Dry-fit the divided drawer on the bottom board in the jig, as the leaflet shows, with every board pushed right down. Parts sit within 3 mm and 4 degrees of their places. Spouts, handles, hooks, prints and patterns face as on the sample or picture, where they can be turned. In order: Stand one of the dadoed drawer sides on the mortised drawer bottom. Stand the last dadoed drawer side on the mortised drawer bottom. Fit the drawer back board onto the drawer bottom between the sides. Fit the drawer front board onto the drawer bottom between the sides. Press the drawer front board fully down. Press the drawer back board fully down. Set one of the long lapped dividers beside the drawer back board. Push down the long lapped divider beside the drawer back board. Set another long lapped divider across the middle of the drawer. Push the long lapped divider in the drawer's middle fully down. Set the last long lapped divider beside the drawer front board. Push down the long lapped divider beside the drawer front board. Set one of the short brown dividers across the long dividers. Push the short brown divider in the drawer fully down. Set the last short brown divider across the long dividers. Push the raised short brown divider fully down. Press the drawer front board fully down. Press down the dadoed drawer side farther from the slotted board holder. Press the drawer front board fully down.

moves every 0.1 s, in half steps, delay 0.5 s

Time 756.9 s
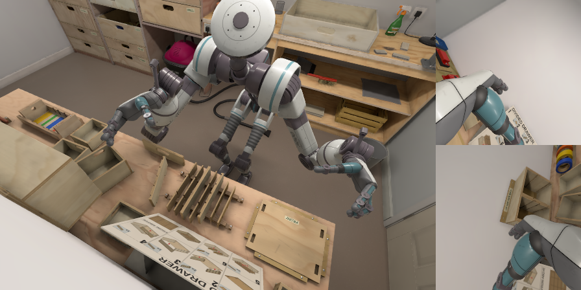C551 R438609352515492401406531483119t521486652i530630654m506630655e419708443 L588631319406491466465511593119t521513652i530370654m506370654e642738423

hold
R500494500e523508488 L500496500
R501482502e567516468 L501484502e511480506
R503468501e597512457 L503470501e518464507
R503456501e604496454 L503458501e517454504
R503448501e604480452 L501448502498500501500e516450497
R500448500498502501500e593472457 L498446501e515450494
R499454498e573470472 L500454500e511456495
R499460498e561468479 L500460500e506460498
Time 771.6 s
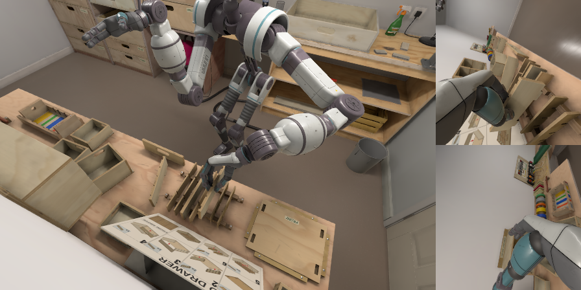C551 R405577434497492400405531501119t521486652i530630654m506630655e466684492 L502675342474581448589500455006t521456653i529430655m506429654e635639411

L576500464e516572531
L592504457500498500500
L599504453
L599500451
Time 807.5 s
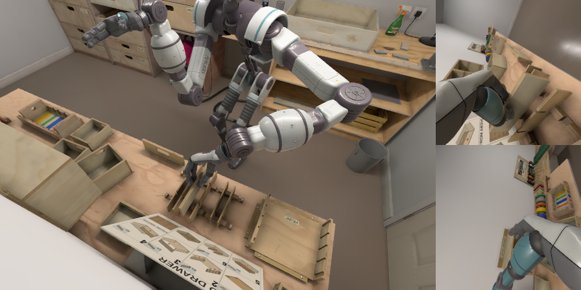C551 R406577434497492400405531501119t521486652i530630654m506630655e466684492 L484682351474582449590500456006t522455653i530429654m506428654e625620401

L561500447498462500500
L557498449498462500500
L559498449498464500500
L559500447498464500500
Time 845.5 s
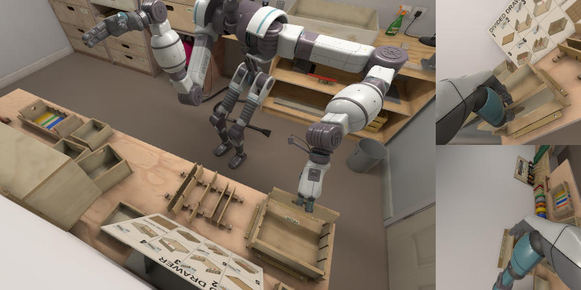C551 R406577435497492400405531501119t521486652i530630654m506630655e466684492 L583675328517598490536503593006t522458653i531433654m505430655e665602436

L506552498502500500500
L506552498
L506540498
hold
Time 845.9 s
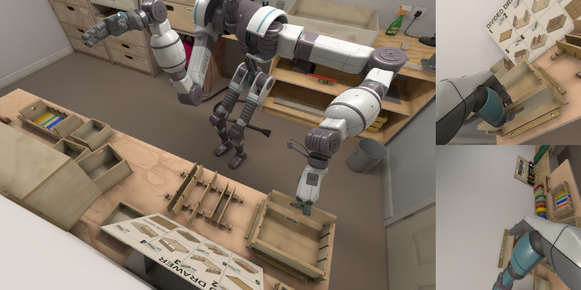C551 R406576435497492400405531501119t521486652i530630654m506630655e466684492 L583682328515598491536503593006t521458653i528433654m505430655e664603435

L508518500t505469487i502520491m501510495
hold
hold
hold
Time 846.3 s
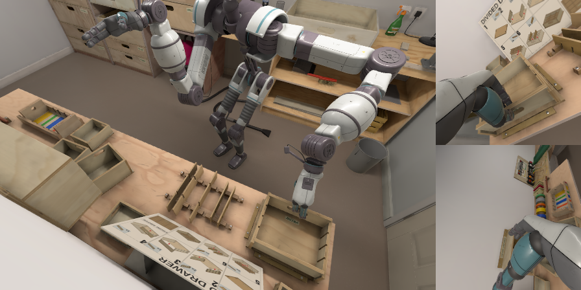C551 R405577435497492400405531501119t521486652i530630654m506630655e466684492 L582689328515598491536503593006t520458653i527433654m505430654e663603433

hold
hold
L504522502502502502500
L504526500504500504500t502469488i492520490
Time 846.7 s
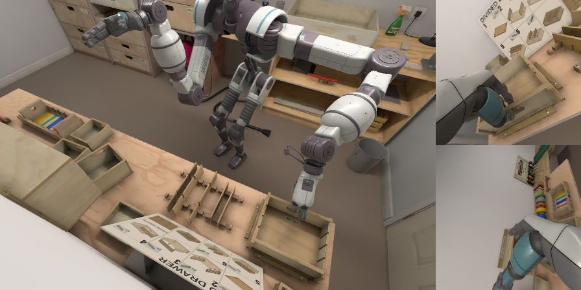C551 R405577435497492400405531501119t521486652i530630654m506630655e466684492 L583690328515598491536503593005t522458653i536434654m505430654e663603433

L504526500504500502500i492517493
L506526500t503469488i496519492
hold
hold
hold
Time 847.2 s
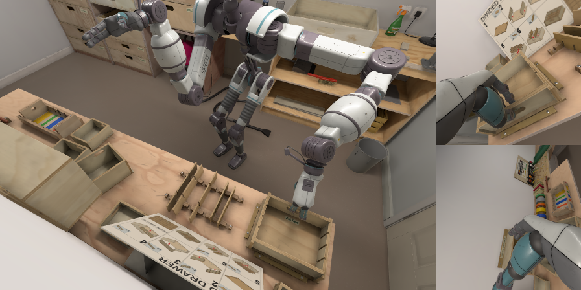C551 R405576435497492400405531501119t521486652i530630654m506630655e466684492 L583691328514599491535503593005t523458653i537435654m505431654e663603433

hold
hold
L508512498t502484495i498510496m501505498
L508502498t501500500i500501500m500501500
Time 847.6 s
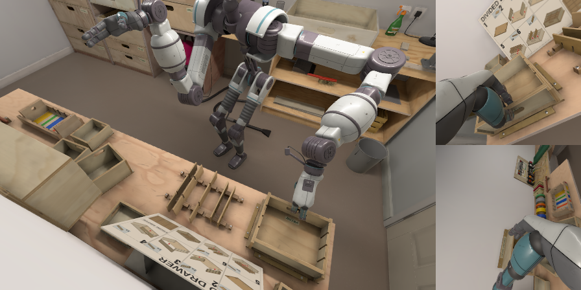C551 R405576435497492400405531501119t521486652i530630654m506630655e466684492 L582691328513599492535503593006t520458652i531433655m505430654e663603433

L506502498t500501500i501500500m500499500
Li501499500
L506502500t499500500
L504498500i500499500m500499500
L504486500t499504499i500495499m500495499
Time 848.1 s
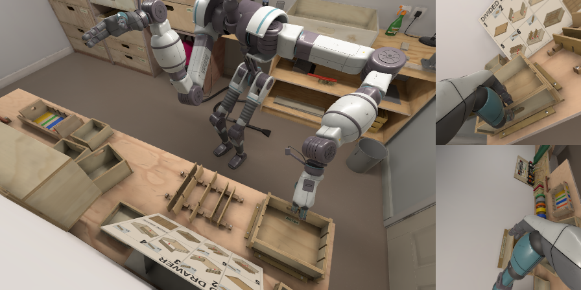C551 R405577435497492400405531501119t521486652i530630654m506630655e466684492 L583691328513599493536502593007t521458653i531433655m505430654e663603433

L502470500t500498500i498501499m501500499
L500464500t501495501i498501500m501500500e506504508
L502468500500500498500t501496501i498499501m501499501
L514480495497504488500t500495500i499498500
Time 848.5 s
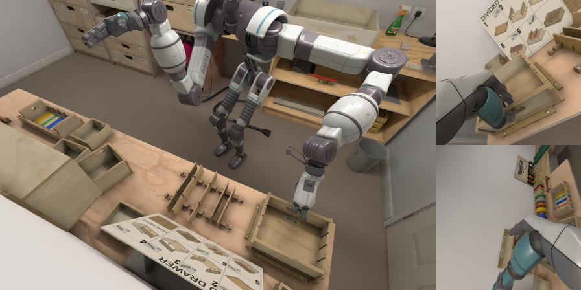C551 R406576434497492400405531501119t521486652i530630654m506630655e466684492 L583690328513599493535502593011t521460653i532431655m505428655e663603434

L527492487491506478500t500494500
L535504486489506473500
L535504488487506471500t500495500
L537502488487506471500t500499500i500501500m500501500
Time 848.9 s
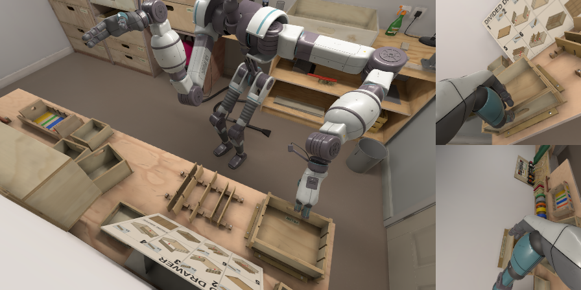C551 R406577434497492400405531501119t521486652i530630654m506630655e466684492 L584685328514599493535502594010t521458653i530430655m506426654e664603435

L535502488489506471500t501494498i500505499m500503499
L535504488489506471500t500499500i500501500m500502500
L531506488489506473500t500498500i500503500m500504500
L520514493493504484500i500503500m500504500
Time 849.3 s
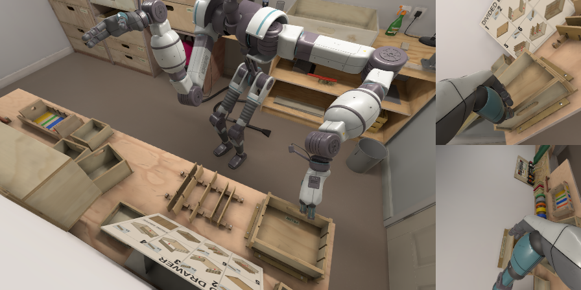C551 R406577434497492400405531501119t521486652i530630654m506630655e465684491 L590683325529595486539502592006t521452654i530428655m506425655e664602435

L508524496i500504500m500505500
L502528498m500505500
L504530500i500498500m500505500
L504532500t500496499i501501500m500500499
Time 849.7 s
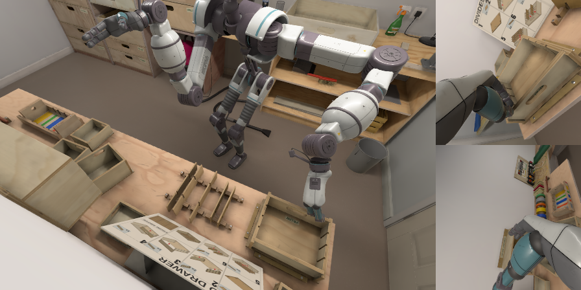C551 R406577434497492400405531501119t521486652i530630654m506630655e465684492 L599683322547585477544500590000t522449653i530430654m506427654e664601435

Le500510498
Li501501500
Lt501496499
hold
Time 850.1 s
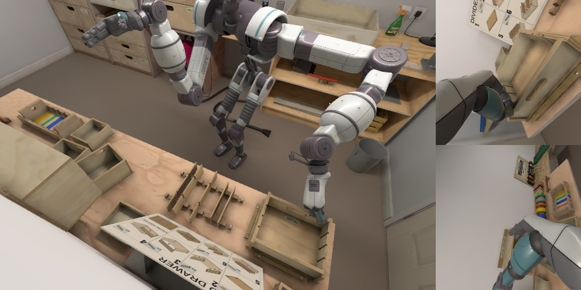C551 R405576435497492400405531501119t521486652i530630654m506630655e465684492 L600685321551582473545501589000t521450654i529434654m506433655e663601433

hold
hold
L504506502
L502488496i501500500
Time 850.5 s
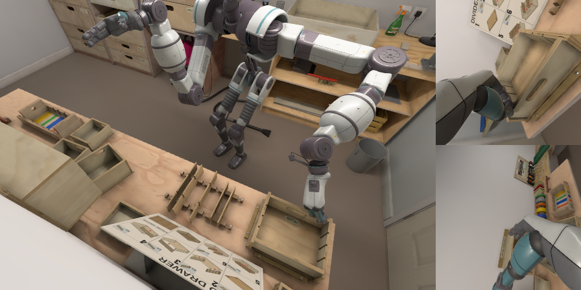C551 R406576435497492400405531501119t521486652i530630654m506630655e466684492 L601686321550582473545502589000t521449654i529435654m506432654e663602433

L487470471
L471458446
L458470426
L451490409500498498500
L447502403
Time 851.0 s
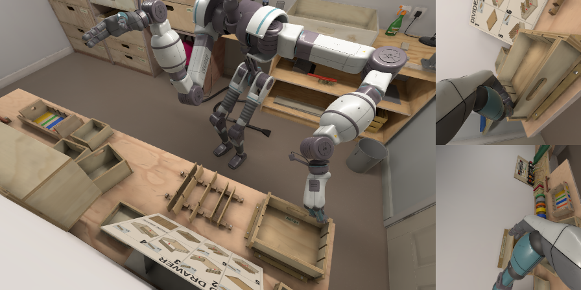C551 R406577435497492400405531501119t521486652i530630654m506630655e466684492 L601685321551582474545501589000t521448653i530433654m506432654e663602434

L447504403
L451500409
L454500421
L467508444496500498500
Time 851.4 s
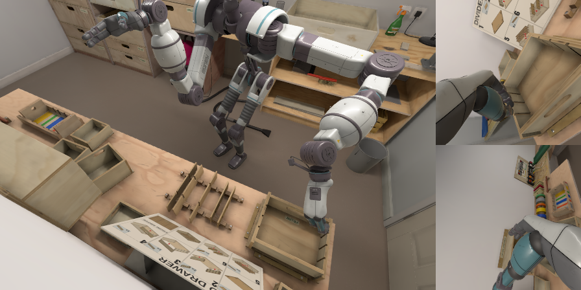C551 R406576435497492400405531501119t521486652i530630654m506630655e466684492 L594678308551582475545500589000t521448653i530433654m506432654e658604427

L482518467
L495522484
L500522496
L502522500
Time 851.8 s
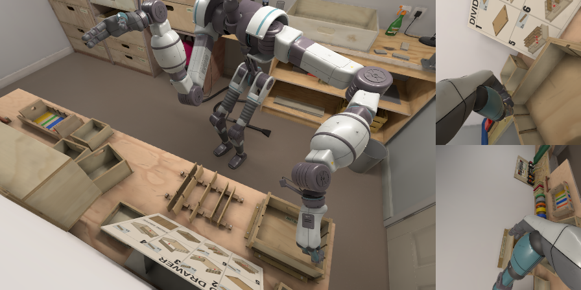C551 R406577434497492400405531501119t521486652i530630654m506630655e466684492 L583679288552582476544499590000t521448653i530433654m506432654e642609411

L502522500
L502520500i500502500
hold
hold
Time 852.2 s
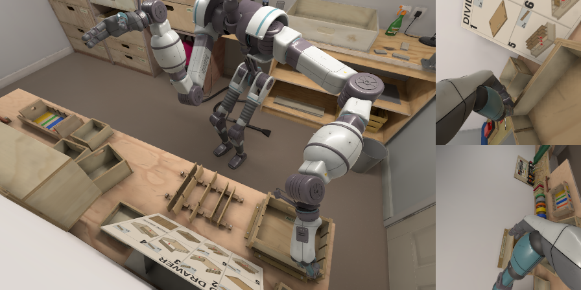C551 R406577434497492400405531501119t521486652i530630654m506630655e466684492 L580683281553581475544500590000t521448653i530433654m506432654e633613405

hold
hold
L500496500
L498476502502502500500
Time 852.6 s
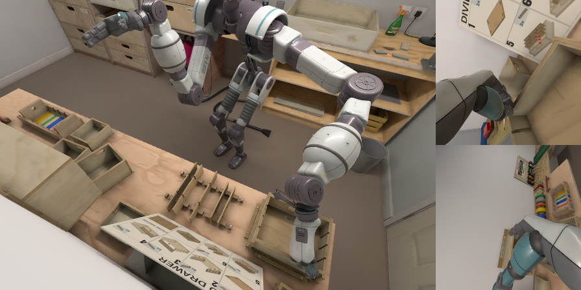C551 R405576435497492400405531501119t521486652i530630654m506630655e466684492 L580684281552581474544501590000t521448653i530434654m506432654e633613405

L483456513502510500500
L464450532502520500500t500497499
L447468547500528500500t500500499i500500499m500499500
L435488555500534500500t500506500i500495500m500495501
L431500556502536500500t500510500i500492500m500493501
L431504556502538500500t500509500
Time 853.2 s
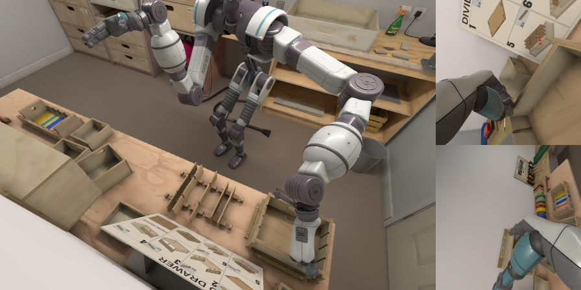C551 R406577434497492400405531501119t521486652i530630654m506630655e466684492 L580683281552581474545500590000t521448653i530433655m506432654e634613405

L433502557502538502500
L431500556502536502500
L431500556502536502500
L431502556502538502500
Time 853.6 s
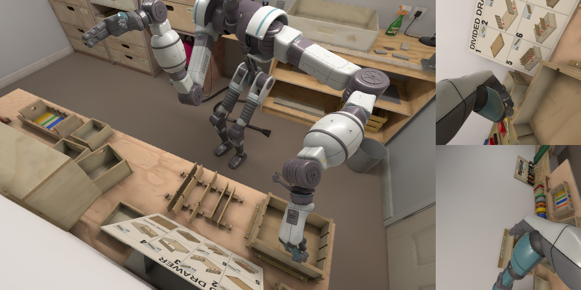C551 R406576435497492400405531501119t521486652i530630654m506630655e466684492 L569675290546581464561500579000t521450653i530432654m506430654e639610409

L431502556502538500500
L431502556502536500500
L431502554502538502500
L431502554502538502500
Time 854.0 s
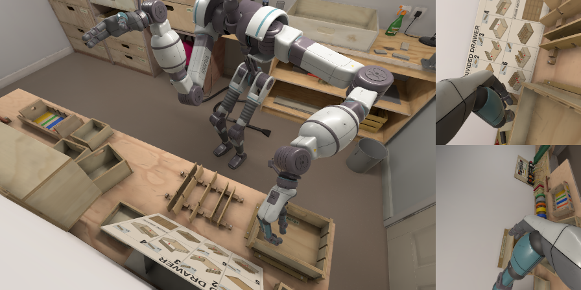C551 R406576434497492400405531501119t521486652i530630654m506630655e466684492 L553675302535581453581500559013t521458653i530425655m506425655e643609412

L431500554500538502500
L431500554502538500500
L433502555502536500500
L431502554502536502500
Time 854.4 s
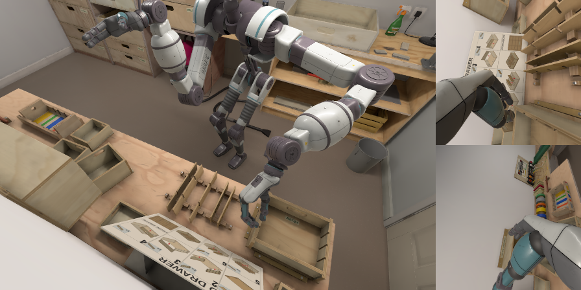C551 R406577434497492400405531501119t521486652i530630654m506630655e466684492 L538675314521581446594499535013t521459653i530425655m506425655e643609413

L431500554502538502500
L433500553502538500500e475504479
L433502553502536500500e469504476
L431504550500536500500e467506476
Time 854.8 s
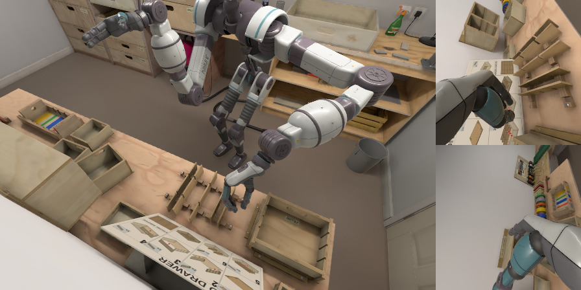C551 R406577434497492400405531501119t521486652i530630654m506630655e466684492 L522675326504581442600500507013t521459653i530425655m506425655e642609411

L444526543500530500500
L458544532502522500500
L477552517502514500500
L492542506
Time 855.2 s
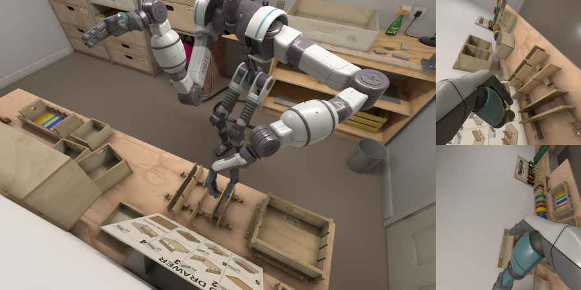C551 R406577434497492400405531501119t521486652i530630654m506630655e466684492 L507675338488582444598500479013t521459653i530425655m506425655e638611408

L500524502
hold
hold
hold
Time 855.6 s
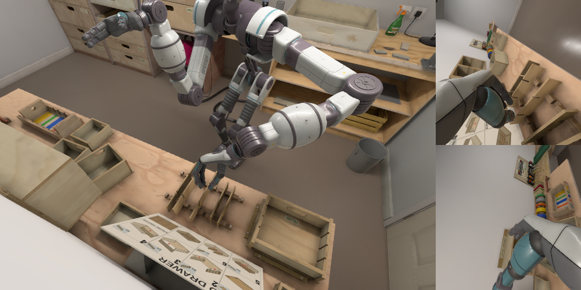C551 R405577434497492400405531501119t521486652i530630654m506630655e466684492 L494680347476582448591500458013t521459653i530425655m506425655e631613403

hold
L500514498
L500528498
L498540498
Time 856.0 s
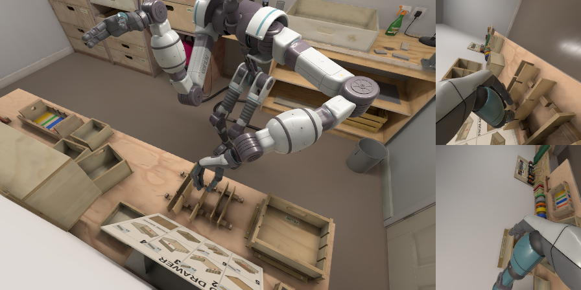C551 R406577434497492400405531501119t521486652i530630654m506630655e466684492 L493686348474582449590500456013t521459653i530425655m506425655e629615403

L498542498
L500538500
L502530500
L502516500
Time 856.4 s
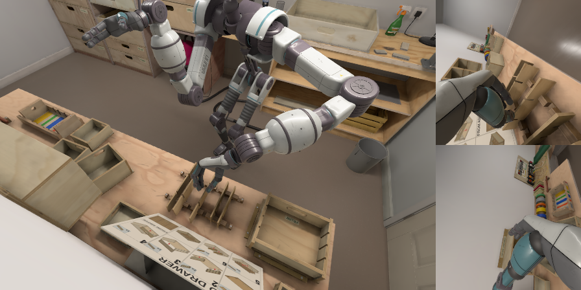C551 R406577434497492400405531501119t521486652i530630654m506630655e466684492 L492688348475582449590500456013t521459653i530425655m506425655e629615403

L500504500
hold
hold
Lt500497500i500503500m500504500
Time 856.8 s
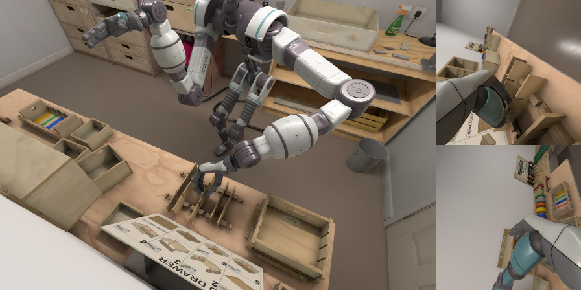C551 R406577434497492400405531501119t521486652i530630654m506630655e466684492 L492697348475582449590500456013t521459653i530425655m506425655e627617402

Lt500496500i500505500m500505500
Li500505500m500505500
Lt500496501i500505500m500506500
Li500505500m500506500
Lt500501500i500506500m500501500
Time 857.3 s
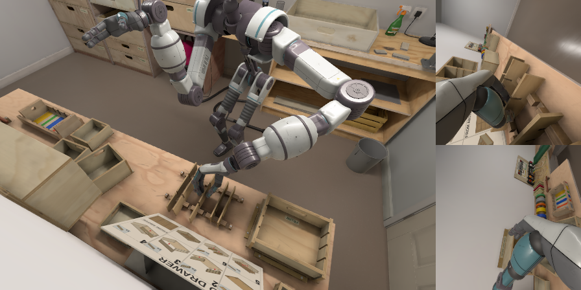C551 R406577434497492400405531501119t521486652i530630654m506630655e466684492 L492698348475582449590500456013t521459653i530425655m506425655e627618402

Lt501493497i500504498m500502498
Lt502485494i499507496m500503497
Lt502480493i499509495m500505497
Lt502483494m500506497
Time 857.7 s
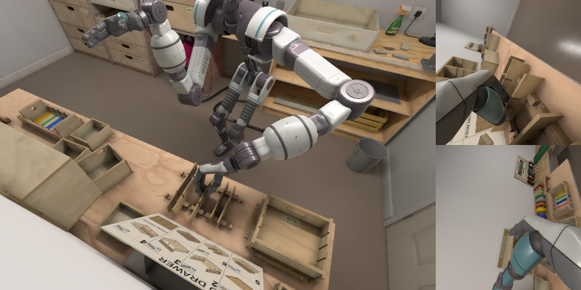C551 R406577434497492400405531501119t521486652i530630654m506630655e466684492 L492698348474582449590500456004t521455654i530431655m506431655e627618402

hold
Li500510496
hold
hold
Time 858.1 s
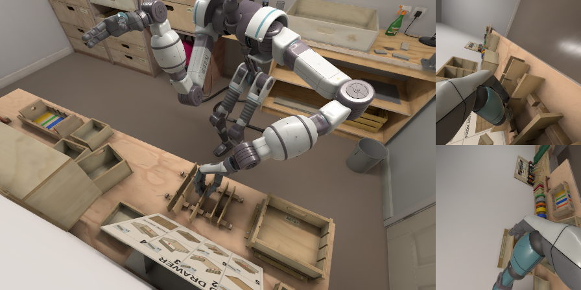C551 R406577434497492400405531501119t521486652i530630654m506630655e466684492 L492698348475582449590500456001t521454653i530432654m506432654e627618402

L500480500
L500456500
L500428500
L502410500e516472507
L508400494500496500500
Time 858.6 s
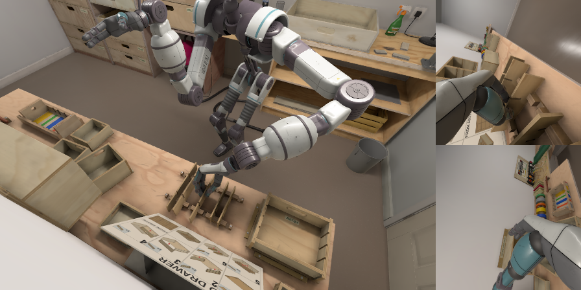C551 R406577434497492400405531501119t521486652i530630654m506630655e466684492 L492698348474582449590500456001t521453653i530432654m506432654e627618402

L517404487500488500500
L537440474502476500500
L554476463502468500500
L562496457500462500500
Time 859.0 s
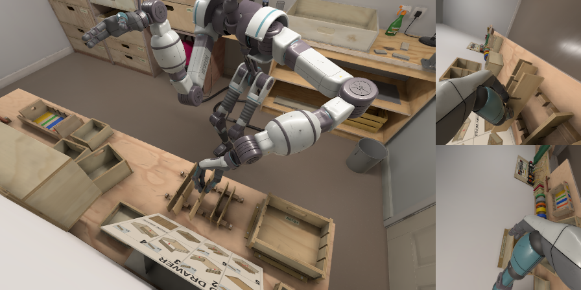C551 R406577434497492400405531501119t521486652i530630654m506630655e466684492 L492686348474582448590500456001t521453653i530432654m506432654e629616402

L562500455498462500500
L562500455498462500500
L562500457500462500500
L562500457500460500500
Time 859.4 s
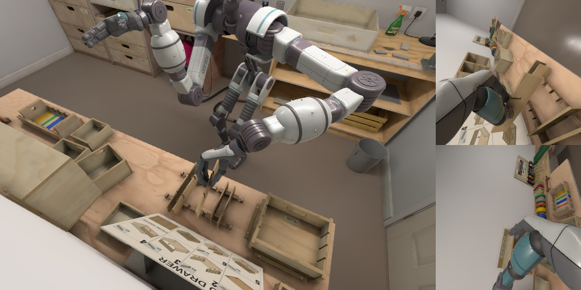C551 R405577434497492400405531501119t521486652i530630654m506630655e466684492 L499670343481582446595501468001t521453653i530432654m506432654e634611405

L562500455500460498500
L562500455500462498500
L562500455498462498500
L562502455498460498500
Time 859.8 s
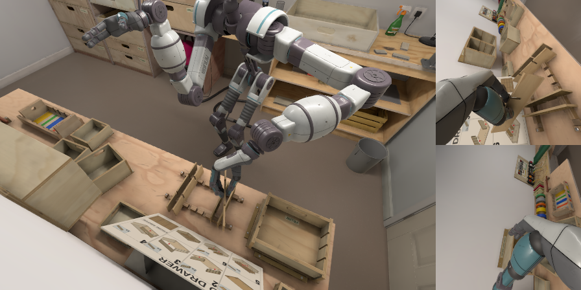C551 R406577434497492400405531501119t521486652i530630654m506630655e466684492 L513670334497582443600501496001t521453653i530432654m506432654e640610410

L562502455500460500500
L563500453500462500500
L563500453500462498500
L560500455500462498500
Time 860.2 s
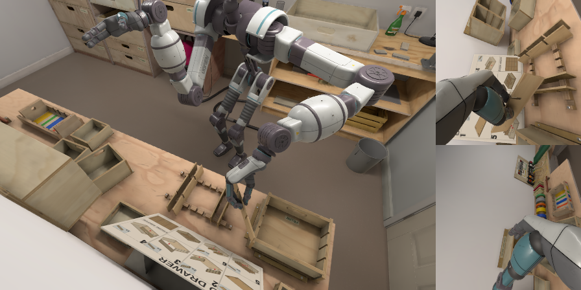C551 R406577434497492400405531501119t521486652i530630654m506630655e466684492 L528670324514583445597500525001t521453653i530432654m506432654e643609412

L560502455498462498500
L563500453498462498500
L563500453500462498500
L558502457500464498500
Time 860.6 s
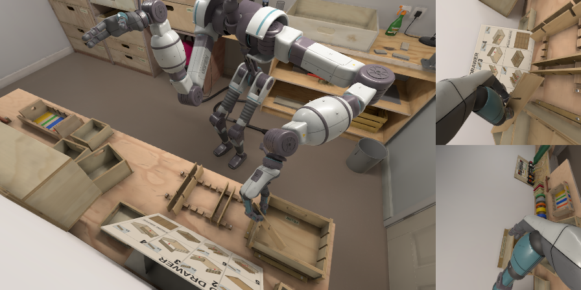C551 R406577434497492400405531501119t521486652i530630654m506630655e466684492 L542670314529583452585500552001t521453653i530432654m506432654e644608413

L552508461500468498500
L535520474500478498500
L519528487500488498500
L506522496
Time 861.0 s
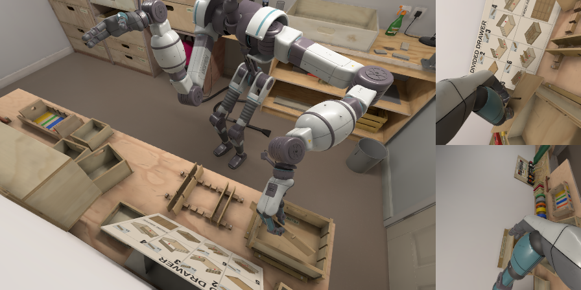C551 R406577434497492400405531501119t521486652i530630654m506630655e466684492 L557670304542583463567500574001t521453653i530432654m506432654e642609412

hold
hold
hold
L500500500
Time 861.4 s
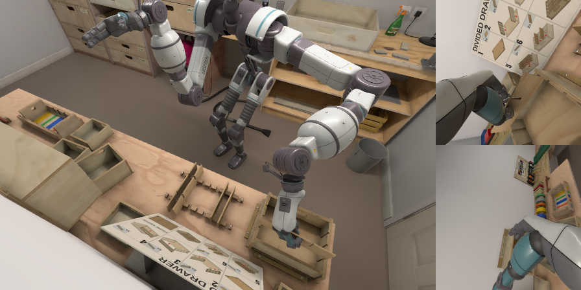C551 R406577434497492400405531501119t521486652i530630654m506630655e466684492 L567673298549583473550499587001t521453653i530432654m506432654e639610409

hold
hold
L500504500496498500500
L500510502494496498500
L500512502494496498500
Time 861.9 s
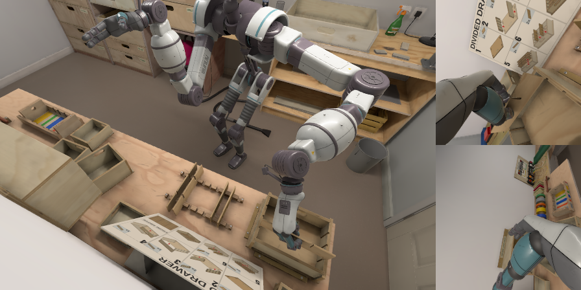C551 R406577434497492400405531501119t521486652i530630654m506630655e466684492 L567675297550582473549499587001t521453653i530432654m506432654e639611409

L500510502496496498500
hold
hold
L500500500
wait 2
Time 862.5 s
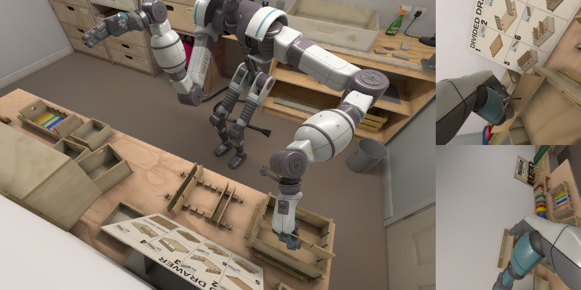C551 R406577434497492400405531501119t521486652i530630654m506630655e466684492 L567676297551581471548501588001t521453653i530432654m506432654e638611409

hold
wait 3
L500502502498500498500
L500506502
L498506502498500498500
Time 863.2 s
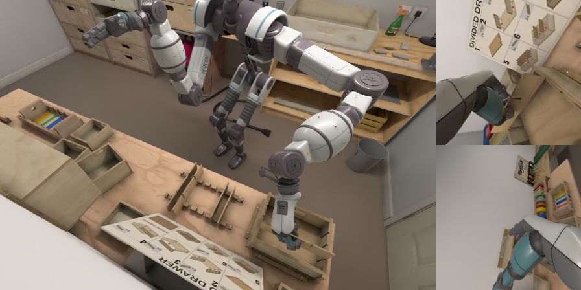C551 R406577434497492400405531501119t521486652i530630654m506630655e466684492 L567677298552580471547502588001t521453653i530432654m506432654e638612408

L498506500
L496504502
L496504502
L498504502
L498508500502500502500
L500508500
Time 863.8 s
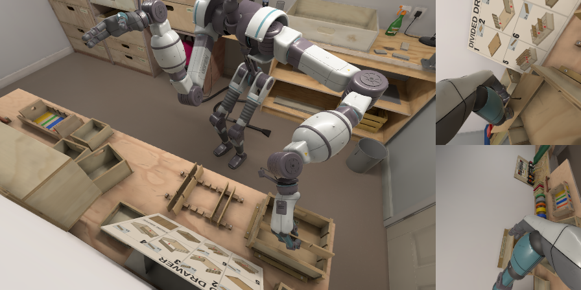C551 R406577434497492400405531501119t521486652i530630654m506630655e466684492 L567678298553579470547502588001t521453653i530432654m506432654e638612408

L502508500502500502500
L502506500502500502500
L502506498502500502500
hold
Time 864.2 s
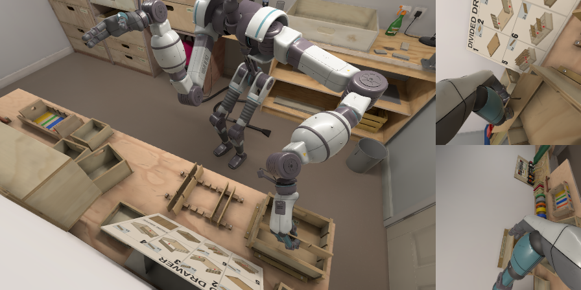C551 R406577434497492400405531501119t521486652i530630654m506630655e466684492 L567679298553579470547502588001t521453653i530432654m506432654e638612408

hold
hold
hold
hold
